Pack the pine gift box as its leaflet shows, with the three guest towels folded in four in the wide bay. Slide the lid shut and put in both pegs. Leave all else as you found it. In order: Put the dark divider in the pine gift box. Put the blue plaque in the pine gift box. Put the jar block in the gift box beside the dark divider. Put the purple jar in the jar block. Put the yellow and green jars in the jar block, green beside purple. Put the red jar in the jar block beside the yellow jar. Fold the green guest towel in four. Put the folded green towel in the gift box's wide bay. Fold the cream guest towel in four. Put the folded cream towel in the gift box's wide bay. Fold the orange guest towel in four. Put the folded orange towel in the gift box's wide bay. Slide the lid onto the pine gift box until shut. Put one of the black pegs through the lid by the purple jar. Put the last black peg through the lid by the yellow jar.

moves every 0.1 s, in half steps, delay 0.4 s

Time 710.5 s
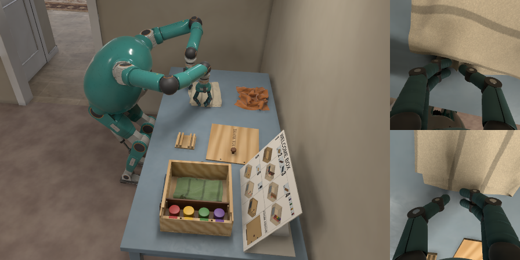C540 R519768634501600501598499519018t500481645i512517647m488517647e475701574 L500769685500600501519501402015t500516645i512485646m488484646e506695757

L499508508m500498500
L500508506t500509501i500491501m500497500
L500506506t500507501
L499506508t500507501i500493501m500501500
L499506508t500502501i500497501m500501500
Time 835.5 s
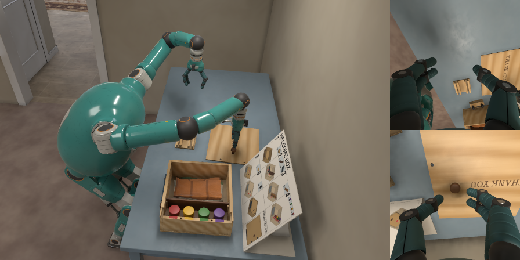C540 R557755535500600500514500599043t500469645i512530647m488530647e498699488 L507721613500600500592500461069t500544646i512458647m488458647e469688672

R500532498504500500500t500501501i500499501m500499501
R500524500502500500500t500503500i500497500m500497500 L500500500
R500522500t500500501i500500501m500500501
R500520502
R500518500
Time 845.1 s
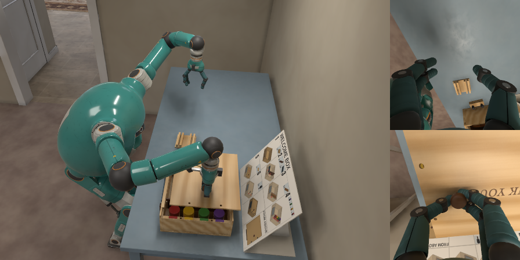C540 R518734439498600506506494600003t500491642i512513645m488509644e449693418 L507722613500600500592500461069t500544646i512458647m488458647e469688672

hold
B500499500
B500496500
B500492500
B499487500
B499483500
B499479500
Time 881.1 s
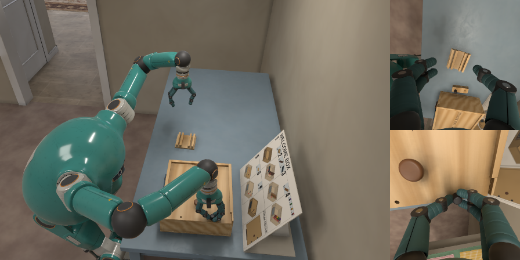C540 R523747421513599497599487494005t500489644i512511645m488512645e462683370 L490722568500600500599500513069t500544646i512458647m488458647e439696611

Rt500497500i500503500m500503500
hold
Rt500497500
hold
hold
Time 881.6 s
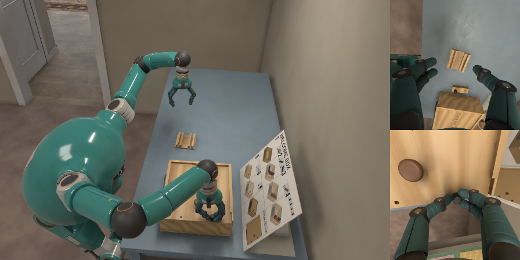C540 R523747421513599497599487494011t500486644i512514645m488515646e462683370 L490722568500600500599500513069t500544646i512458647m488458647e439696611

hold
R502500500502500506500
R502500500505500510500
R502500500505500512500t500498500
R502498502503500512500t500498501i500502500m500502500
R500498502503498512500t500497501i500503501
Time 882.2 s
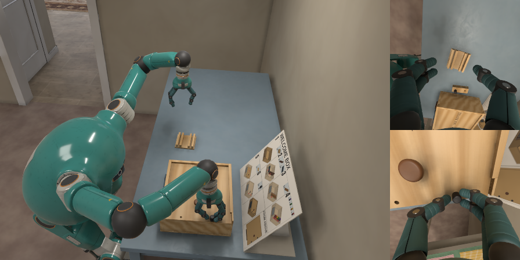C540 R522747421512599497599488494015t500484644i512516646m488517646e462683370 L490722568500600500599500513069t500544646i512458647m488458647e439696611

R500498500503498510500m500502501
R502498500502500506500
Rm500501501
hold
hold
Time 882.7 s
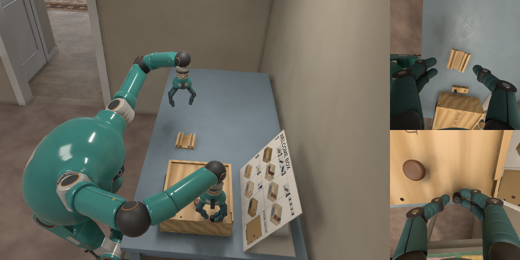C540 R523747421501600501600499494020t500481645i512518646m488518646e464684372 L490722568500600500599500513069t500544646i512458647m488458647e439696611

hold
hold
R500502498
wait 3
Rt500501500i500499500m500498499
R500500498t500507498i500494498m500493498
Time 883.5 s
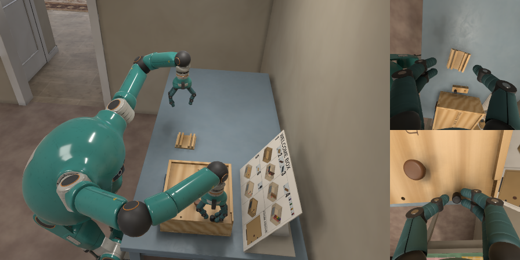C540 R523747421500600501600500494022t500480645i512519646m488519647e465685373 L490722568500600500599500513069t500544646i512458647m488458647e439696611

Rt500504501i500495500m500495500
Rt500503501
Rt500502501i500497501m500497501
Rt500504500i500496500m500496500
Rt500505500i500495500m500495500
Rt500499500i500498500m500499500
Rt500511495i500492497m500491496
Rt500522488i500483492m500482491
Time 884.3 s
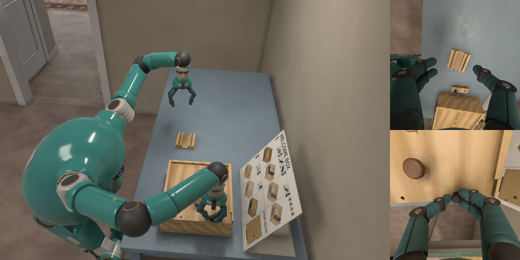C540 R523747421500600501600500494012t500485646i512514646m488514647e465685373 L490722568500600500599500513069t500544646i512458647m488458647e439696611

Rt500530482i500477488m500476488
Rm500478489
Ri500477488m500478489
hold
Rt500526484
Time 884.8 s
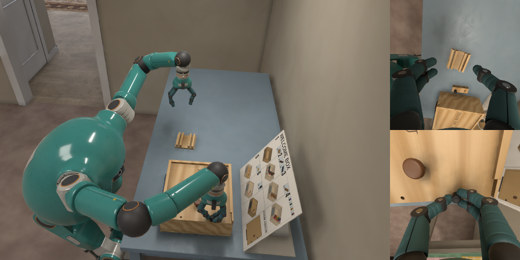C540 R523747421500600501600500494006t500488645i512511646m488511646e465685373 L490722568500600500599500513069t500544646i512458647m488458647e439696611

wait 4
R498498502
hold
hold
hold
R498502500
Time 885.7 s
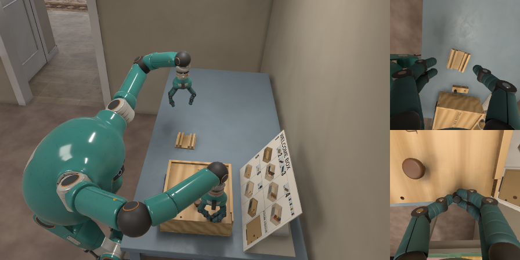C540 R523747421500600501600500494004t500490644i512511646m488511646e465685373 L490722568500600500599500513069t500544646i512458647m488458647e439696611

R498506500e500494504
R498508500e500494504
R498508500e502500502
R500510500e504506500
R500514500
R500516500
R498518500
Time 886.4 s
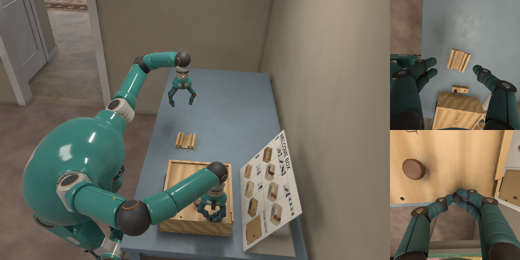C540 R523747421500600501600500494004t500490644i512511646m488511646e465684373 L490722568500600500599500513069t500544646i512458647m488458647e439696611

hold
hold
hold
R500512500
R500508500
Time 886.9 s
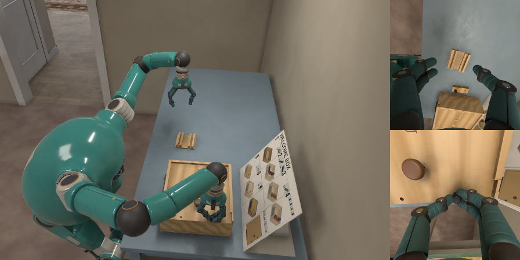C540 R523748421501600501600499494004t500489644i512511646m488511646e465684373 L490722568500600500599500513069t500544646i512458647m488458647e439696611

R500504500
R500500500
hold
hold
Rt500521489i500481491m500482492
Rt500515493i500485493m500486494
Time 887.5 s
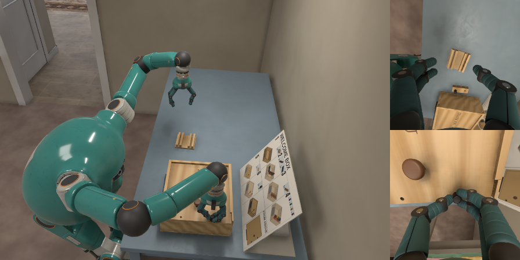C540 R523747421500600501600500494004t500490644i512511646m488511646e465684373 L490722568500600500599500513069t500544646i512458647m488458647e438696611

Rt500510496i500489495m500491496
Rt500507498i500492497m500493498
R500498500t500506498i500493497m500495498
Rt500505498i500494498m500496499
R500496500t500504498i500495498m500497499
R500494500i500496498
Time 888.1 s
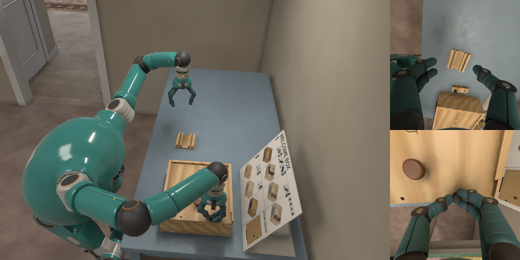C540 R523747421500600501600500494005t500488645i512511646m488511646e465684373 L490722568500600500599500513069t500544646i512458647m488458647e439696611

R500494500t500503499m500498499
R500496500
Ri500497499
Rt500503499m500498500
hold
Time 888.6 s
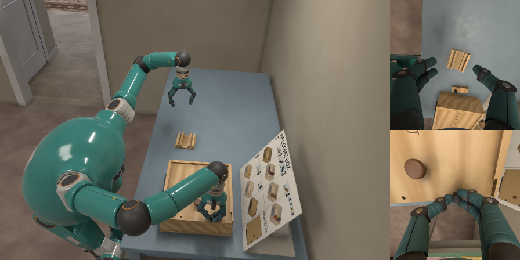C540 R523746421500600501600500494007t500487645i512511646m488511646e465684373 L490722568500600500599500513069t500544646i512458647m488458647e439696611

hold
Rt500509496i500492497m500493497
Rt500519491i500485493m500486494
Rt500527485i500478489m500479490
Rm500479490
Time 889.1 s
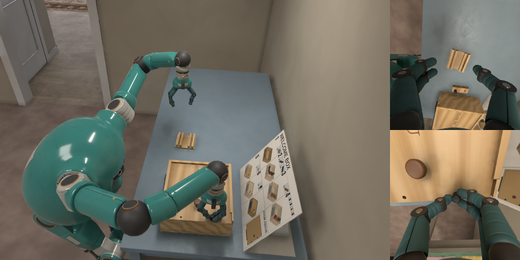C540 R523746421500600501600500494007t500487645i512511646m488511647e465684373 L490722568500600500599500513069t500544646i512458647m488458647e439696611

R500496500i500478489
R500492500
R498490502
R498488502
R500486500
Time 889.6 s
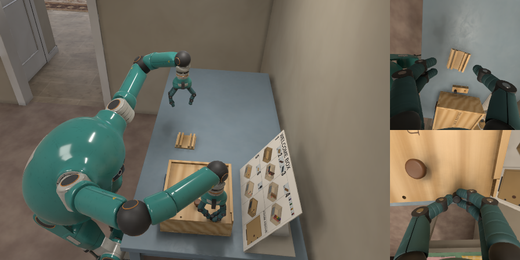C540 R523746421500600501600500494004t500489645i512511646m488510646e465684373 L490722568500600500599500513069t500544646i512458647m488458647e439696611

R500484500
R500488500
R500492500
R500496500
hold
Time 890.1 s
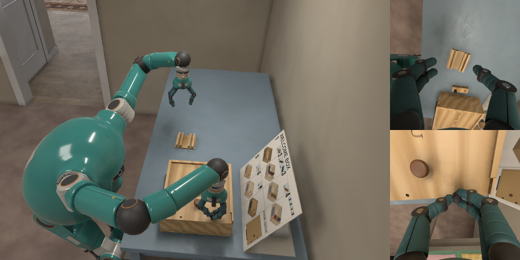C540 R523743421500600501600500494004t500489645i512511646m488510646e464683373 L490722568500600500599500513069t500544646i512458647m488458647e439696611

hold
R500504500t500528483i500476487m500476488
R500506500t500529482i500475486m500476487
R500508500
R500508500
R500508500
